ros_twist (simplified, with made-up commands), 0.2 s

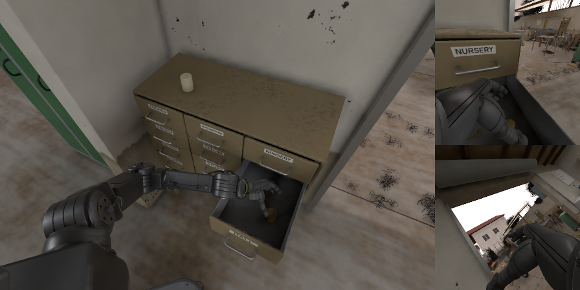R 540 -106 530, 38 92 11, 86 -39 34, 81, tips 13 -10 103, 18 89 104, 3 90 105, -11 90 102, -24 88 86. L 535 241 137, 40 -52 -75, -76 -65 5, 81, tips 13 8 103, 18 -85 105, 3 -88 105, -10 -86 102, -23 -85 88. Camera 300 -23 840, 14 61 -78, 96 -28 -4

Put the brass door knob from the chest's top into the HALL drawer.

right_twist: {linear: {x: 0.000, y: 0.000, z: 0.000}, angular: {x: 0.00, y: 0.00, z: 0.00}}
right_gripper: {position: 0.081}
right_thumb: {thumb_x: 0.000, thumb_y: 0.000, thumb_z: 0.000}
right_index: {index_x: 0.000, index_y: 0.000, index_z: 0.000}
right_middle: {middle_x: 0.000, middle_y: 0.000, middle_z: 0.000}
right_ring: {ring_x: 0.000, ring_y: 0.000, ring_z: 0.000}
right_little: {little_x: 0.000, little_y: 0.000, little_z: 0.000}
left_twist: {linear: {x: -0.052, y: 0.014, z: 0.162}, angular: {x: -0.25, y: -0.47, z: -0.31}}
left_gripper: {position: 0.081}
left_thumb: {thumb_x: 0.000, thumb_y: 0.000, thumb_z: 0.000}
left_index: {index_x: 0.000, index_y: -0.016, index_z: -0.001}
left_middle: {middle_x: 0.000, middle_y: 0.000, middle_z: 0.000}
left_ring: {ring_x: 0.000, ring_y: -0.011, ring_z: 0.001}
left_little: {little_x: 0.000, little_y: 0.000, little_z: 0.000}
